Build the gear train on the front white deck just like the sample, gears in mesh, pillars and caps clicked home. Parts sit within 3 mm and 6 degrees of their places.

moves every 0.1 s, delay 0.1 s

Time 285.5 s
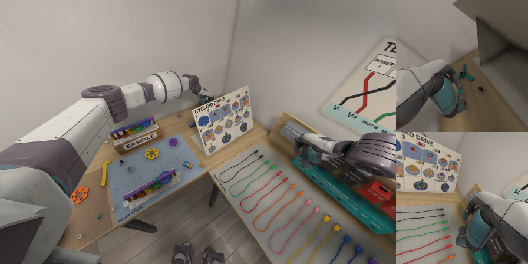C550 R607624322500600500514500599011t524536633i526580635m509554593e672543205 L513653437500600500418500443001t524457633i527427635m509445585e414571342 E509550

L456488470500489500500
L452493467499488500500t501496498i501504498m500500497e441484478
L452494466499487500500m500500497e444486475
L451494466499487500500m500500497e447489472
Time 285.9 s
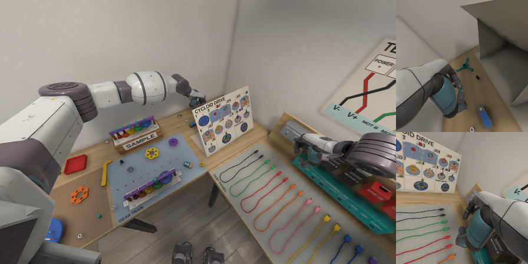C550 R607624322500600500514500599011t524536633i526580635m509554593e672543205 L496648425500600501428501431000t524456633i527427635m509445583e390565334 E509550

L452495466499488500500m500499497e450492469
L455495465499488500500e454493468
L460494463499487500500
L472494459499487500500
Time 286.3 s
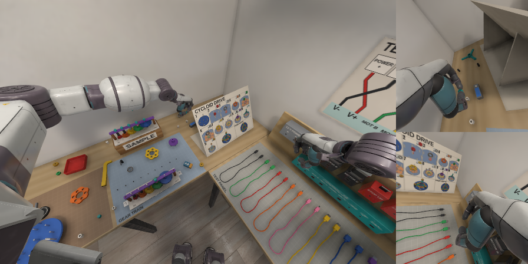C550 R607624322500600500514500599011t524536633i526580635m509554593e672543205 L477646410500600501441501419000t525456633i527427635m509444580e370563320 E509550

L485495455499488501500
L500495450499488501500
L511494448499488501500e490503489
L517495445499487500500e496505495
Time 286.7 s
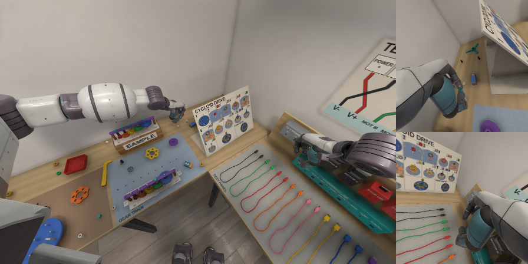C550 R607624322500600500514500599011t524536633i526580635m509554593e672543205 L472643391500600501456501410000t525456633i527427635m509444579e362564312 E509550

L520494445500487500500e501507499
L520495444499487501500e505511502
L520493444499488501500e510512506
L520495446499488501500e513513510
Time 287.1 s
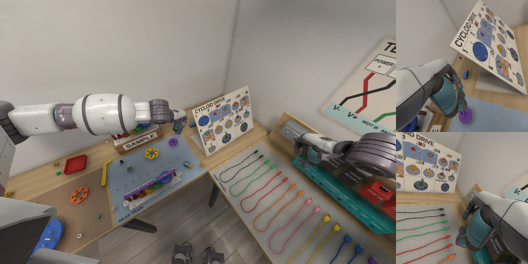C550 R607624322500600501514500599011t524536633i526580635m509554593e672543205 L480641369501600501474501404000t525456633i527427635m509444579e362567311 E509550

L519497449499489501500e517515513
L516496459500491501500e517513513
L512497468499493501500
L508499480499496501500
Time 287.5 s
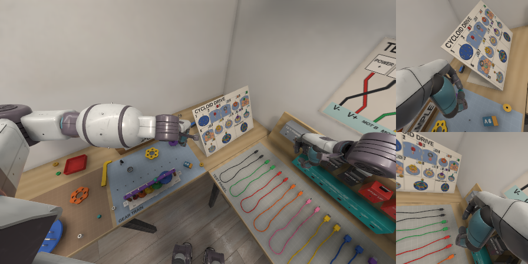C550 R607624322500600500514500599011t524536633i526580635m509554593e672543205 L486638349501600501488501401000t525456633i527427635m509444579e367572315 E509550

L505500490499498501500
L502501496t500497499m500500499
L501500499499500501500t500498500i500502499m500500501
Lt500499500m500501503
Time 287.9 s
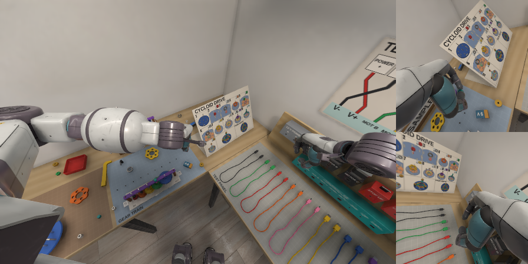C550 R607624322500600500514500599011t524536633i526580635m509554593e672543205 L488638345500600500491500400000t525456633i527427635m509444579e369574316 E509550

Lm500501504
Lm500501504 B500500501
B499499507
B497499518
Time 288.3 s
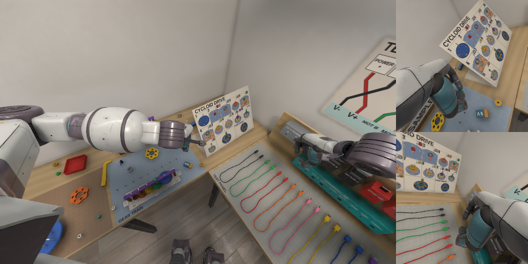C550 R607624322500600500514500599011t524536633i526580635m509554593e672543205 L488638345500600500491500400000t524457633i527427635m509445584e369574316 E509550

B494498532
B492497545
B490495557
B489494566
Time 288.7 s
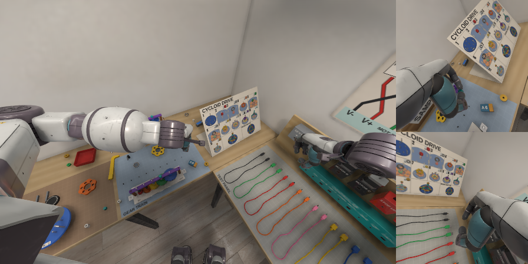C550 R607624322500600500514500599011t524536633i526580635m509554593e673543208 L488638345500600500491500400000t524457633i527427635m509446584e368574313 E509550

B488494573
B487494578
B486494581
B487494581
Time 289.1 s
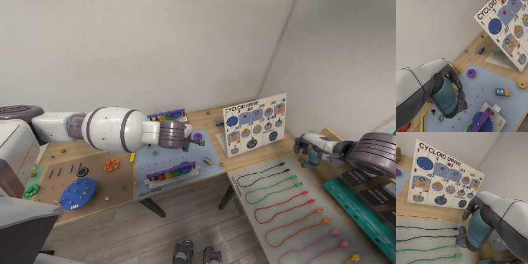C550 R607624322500600500514500599011t524536633i526580635m509554593e672543209 L488638345500600500491500400000t524457633i527427635m509446584e367574311 E509550

B487494578
B488494573
B489494566
B491495557
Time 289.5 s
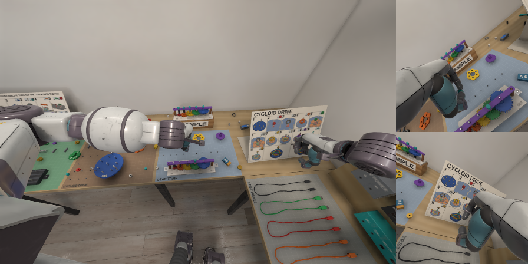C550 R607624322500600500514500599011t524536633i526580635m509554593e673543208 L488638345500600500491500400000t524457633i527427635m509446584e368574313 E509550

B492496546
B494498533
B497499519
hold
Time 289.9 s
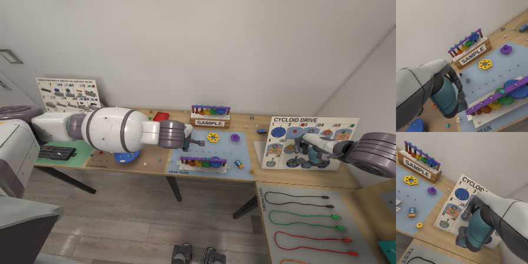C550 R607624322500600500514500599011t524536633i526580635m509554593e672543206 L488638345500600500491500400000t524457633i527427635m509446584e369574316 E509550

hold
hold
hold
hold
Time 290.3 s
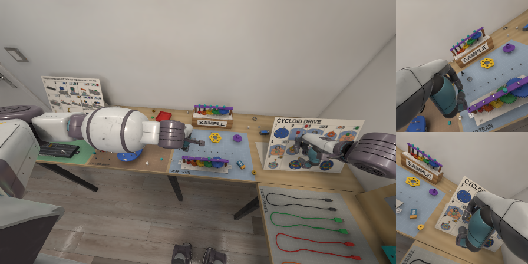C550 R607624321500600500514500599011t524536633i526580635m509554593e672543205 L488638345500600500491500400000t524457633i527427635m509446584e369574316 E509550

L501501499
L505502499t500497498
L514505497
L524508495t501497499m500500499
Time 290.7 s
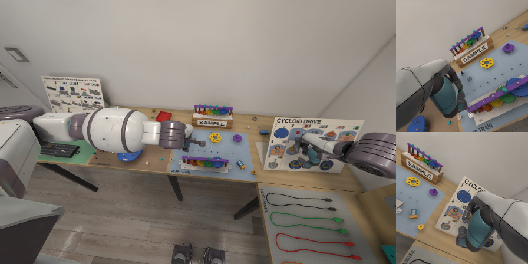C550 R607624322500600500514500599011t524536633i526580635m509554593e672543205 L489639345500600500491500400000t524457633i527427635m509446584e372575318 E509550

L535513492e535518520
L543516490e544522523
L549517488501501500500e551525524
L551519488t500497499i500503499m500499499e554527521
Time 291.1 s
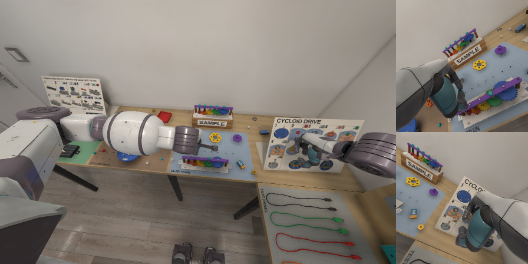C550 R607624322500600500514500599011t524536633i526580635m509554593e672543205 L504644342500600499491499400000t525456633i527427635m509446583e389584327 E509550

L548519489m500499498e551525516
L542518490m500500499e545521511
L532517491t500496498m500500499e534517507
L522513494t500497499
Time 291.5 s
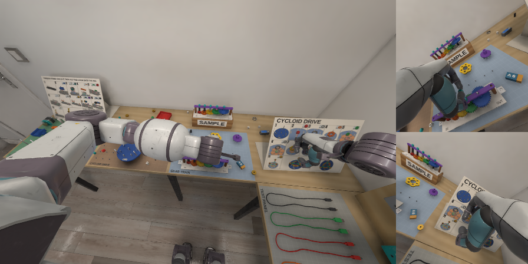C550 R607624322500600500514500599011t524536633i526580635m509554593e672543205 L522652337500600500490500400000t525456633i527427635m509445582e407593332 E509550

L512508498i501504498
L505504499i500503499
hold
Lm500500501
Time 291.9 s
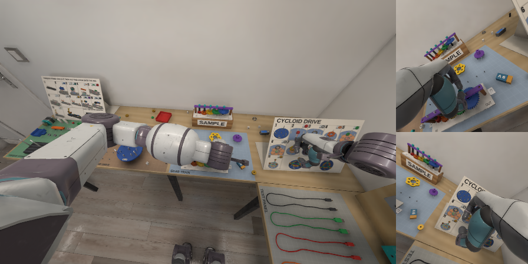C550 R607624322500600500514500599011t524536633i526580635m509554593e672543205 L527655336500600500490500400000t524456633i527427635m509445582e411595332 E509550

hold
hold
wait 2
L500501500
hold
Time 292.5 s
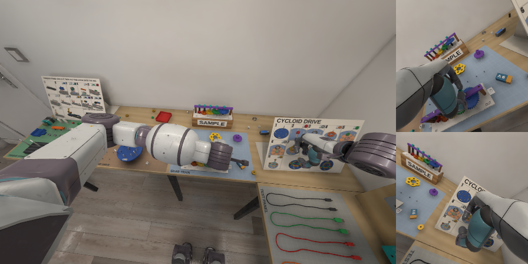C550 R607624322500600500514500599011t524536633i526580635m509554593e672543205 L527655336500600500490500400000t524456633i527427636m509445582e411595332 E509550

hold
hold
L502504500
L502508500
L502510500
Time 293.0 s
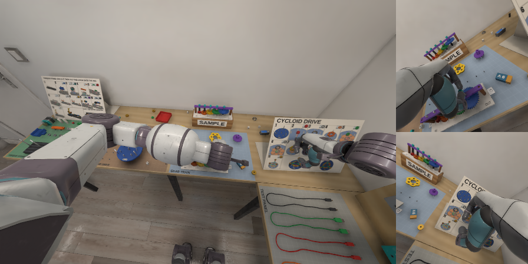C550 R607624322500600500514500599011t524536633i526580635m509554593e672543205 L528656336500600500490500400000t524456633i527427636m509445582e412596332 E509550

L501508500
L500506500
L499505500
hold
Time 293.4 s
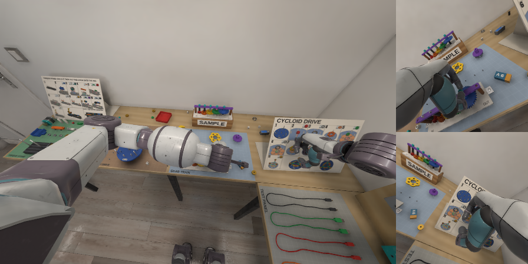C550 R607624322500600500514500599011t524536633i526580635m509554593e672543205 L528659336500600500490500400000t524456633i527427636m509445582e412597331 E509550

Li501504498
Lm500500499
Lt501496499i501505498m500500498
L500502499t501495498i501506497m500500497
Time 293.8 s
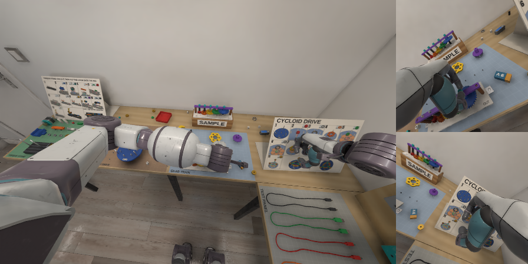C550 R607624322500600500514500599011t524536633i526580635m509554593e672543205 L528659336500600500490500400000t524456633i527427635m509445582e411597331 E509550

L500501499t501494498
hold
L500500499t501495498i501505497m500499499
L500500498t501496499i501504498
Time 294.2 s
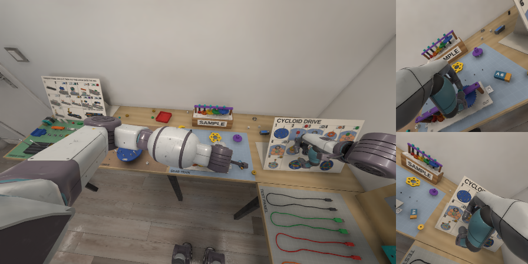C550 R607624321500600500514500599011t524536633i526580635m509554593e672543205 L528659336500600500490500400000t525456633i527427635m509445579e412598331 E509550

hold
hold
L500500502t500496498i500506497
L500500504i501506497
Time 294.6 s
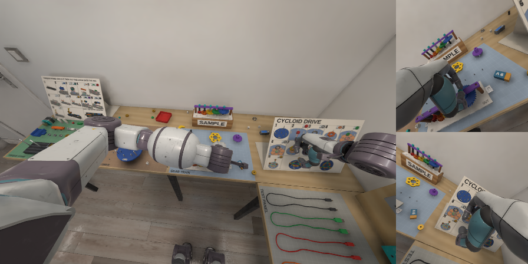C550 R607624322500600500514500599011t524536633i526580635m509554593e672543205 L528659336500600500490500400000t525455633i527427635m509444579e412598331 E509550

L500500504e499496502
hold
L500501501t501494497
L500502499t501493497
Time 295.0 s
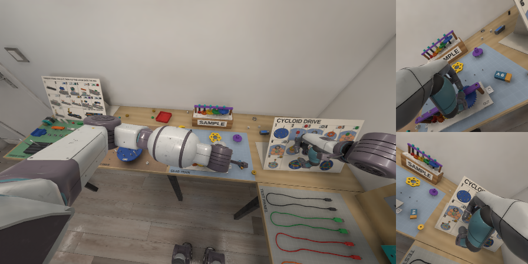C550 R607624322500600501514500599011t524536633i526580635m509554593e672543205 L528659337500600500490500400000t524457633i527429635m509444579e412597332 E509550

hold
hold
hold
L500502500t501492497i501506497
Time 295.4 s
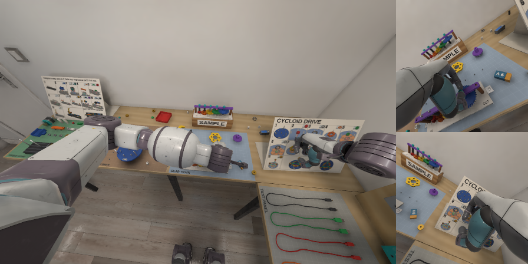C550 R607624322500600500514500599011t524536633i526580635m509554593e672543205 L528660336500600500490500400000t525457633i527428635m509444579e412597331 E509550

L500504500t502488494i502510494m500501501
L500505500t502486493i502512494m500501500
L500506500
L500506500m500500499
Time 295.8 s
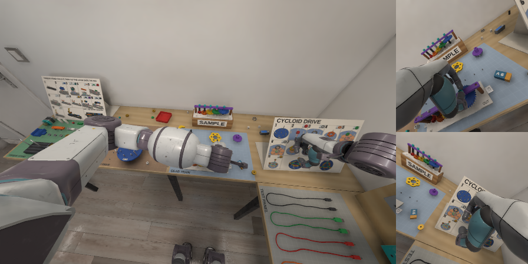C550 R607624322500600500514500599011t524536633i526580635m509554593e672543205 L528660336500600500490500400000t524457633i528428634m509445579e412598331 E509550

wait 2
L500503500
L500501500
L500499500
L500497500
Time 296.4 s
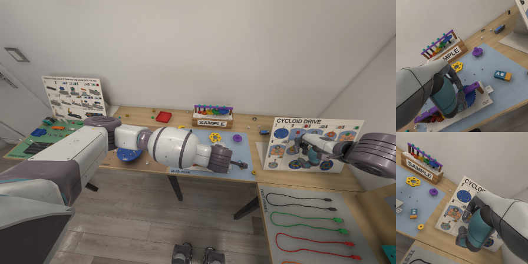C550 R607624322500600500514500599011t524536633i526580635m509554593e672543205 L528660336500600500490500400000t524457633i528428635m509445578e411598331 E509550

hold
hold
hold
hold
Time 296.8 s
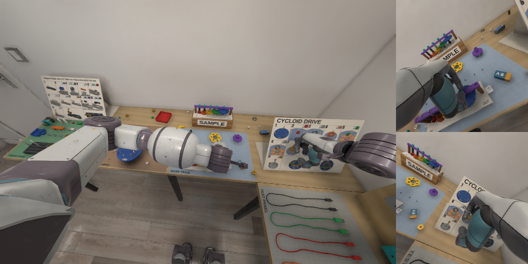C550 R607624322500600500514500599011t524536633i526580635m509554593e672543205 L528660336500600500490500400000t524456634i527429635m509445578e411598331 E509550

L500499500t502489495i501509495
L500500500t501496498i501503498
Lt500501500i500499500
hold
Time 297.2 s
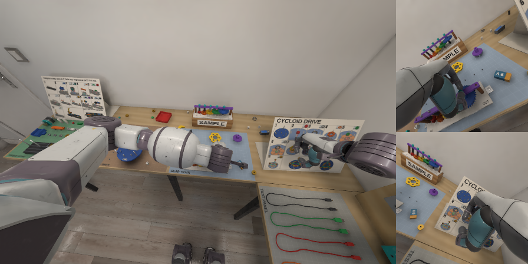C550 R607624322500600500514500599011t524536633i526580635m509554593e672543205 L528660336500600500490500400000t524457634i527428635m509445578e411598331 E509550

Lt500501500i500499500
L500500500t500501500i500498500
L500498500t500504500i500497500
L499496500t500508500i499493500m500501504
L496490500t500505500m500500507e495492503
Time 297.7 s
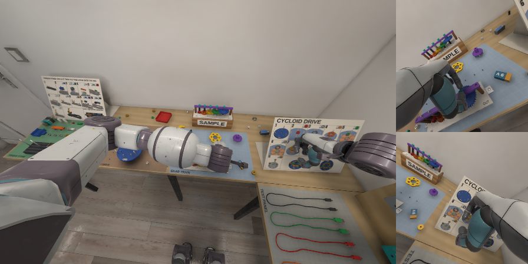C550 R607624322500600500514500599011t524536633i526580635m509554593e672543205 L528659336500600500490500400006t524461634i527424635m509445579e411597331 E509550

L491485501m500500507e490489503
L481483503m500500508e479486500
L470485504499500500500m500500507e467485494
L459489507m500501506e455482488
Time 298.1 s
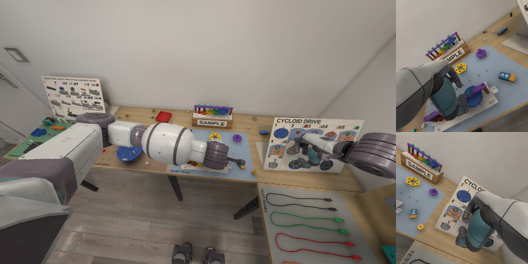C550 R607624322499600500514500599011t524536633i526580635m509554593e672543205 L520653337500600500490500401010t524464634i526420635m509445590e403592331 E509550

L451494508e447481482
L446499508e443481477
L445500508e443480473
L444500509e444478469
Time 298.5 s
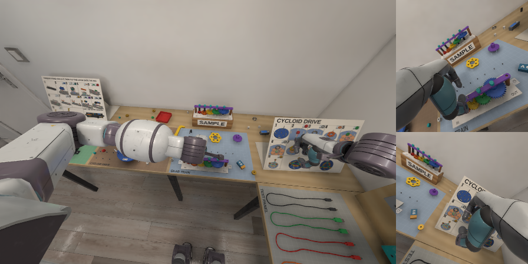C550 R607624322500600500514500599011t524536633i526580635m509554593e672543205 L500651340500600500490500401010t524464634i526420635m509446593e382584322 E509550

L444500508e446476465
L444500509e448475462
L445500508e452474460
L445501508t500499499e455474458
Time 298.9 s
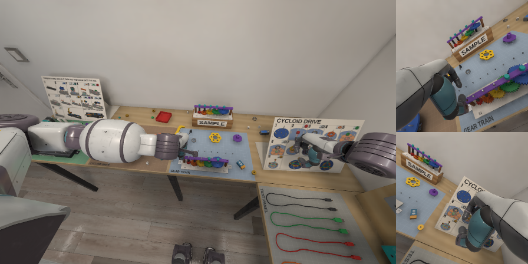C550 R607624322500600500514500599011t524536633i526580635m509554593e672543205 L477651344500600500490500401010t524464634i526420635m509446593e360574307 E509550

L445500509e459474457
L447502508e464476458
L451506507e470479461
L460511506
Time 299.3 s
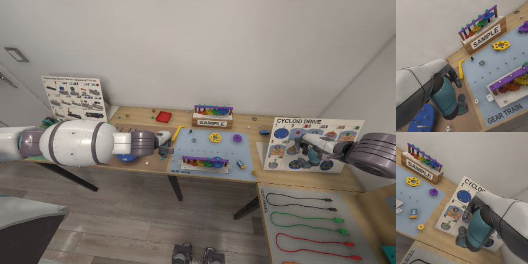C550 R607624321500600500514500599011t524536633i526580635m509554593e672543205 L456652346500600500490500401009t524463633i526420635m509446593e346564289 E509550

L471517505
L483521503
L491519502
L498513500
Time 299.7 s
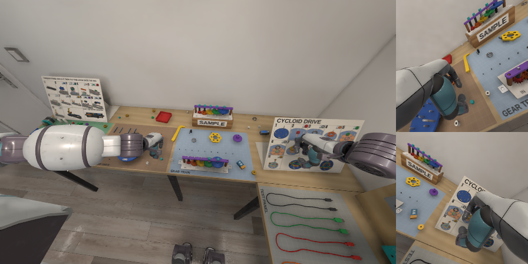C550 R607624321500600500514500599011t524536633i526580635m509554593e672543205 L447659348500600499490500401009t524463633i526420635m509446593e342563283 E509550

L500508500
hold
hold
hold
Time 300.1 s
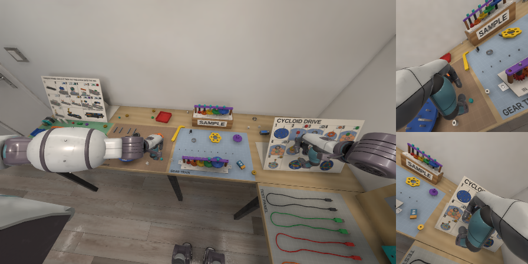C550 R607624321500600500514500599011t524536633i526580635m509554593e672543205 L447661348500600500490500400009t524463633i526420635m509446593e343564284 E509550

L500503499
L500507499
L500515498
L500523497
L500530496
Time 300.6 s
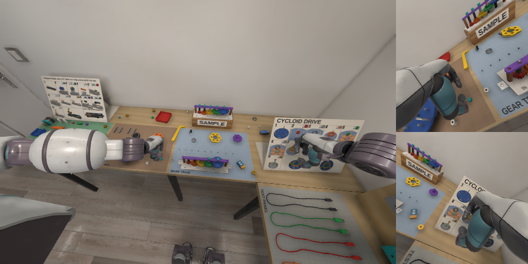C550 R607624321500600500514500599011t524536633i526580635m509554593e672543205 L447666347500600500490500400009t524463633i526420635m509446593e343567284 E509550

L500531497e507513506
L500525498501499500500e506510506
L500517499
L500510499
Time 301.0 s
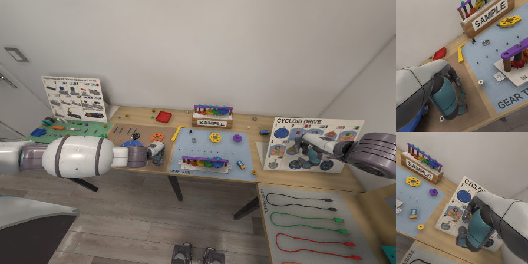C550 R607624321500600500514500599011t524536633i526580635m509554593e672543205 L447677346500600500491500400009t524463633i526420635m509446593e346571286 E509550

L500504500
Li499499501
hold
hold
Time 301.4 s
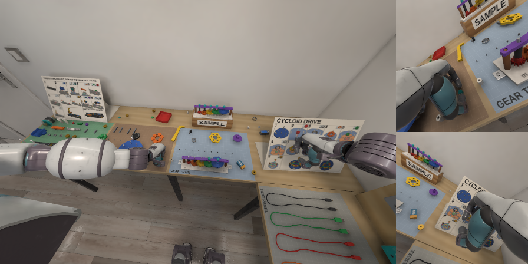C550 R607624321500600500514500599011t524536633i526580635m509554593e672543205 L447678346500600501491501400009t524463633i526421634m509446593e346572287 E509550

L500501500t500498500i500502501
L500499501t500496500i500504501
hold
Lt500497501i501504501
Lt500498500i501504500
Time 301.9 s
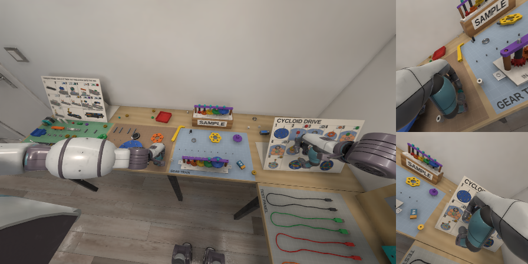C550 R607624321500600500514500599011t524536633i526580635m509554593e672543205 L447678347500600500491500400003t524459633i527425635m509446593e346572286 E509550

Lt500497500i501505500
Lt500497500i500505500
Lt500500499i500501499
Lt500498498i500502498m500500497
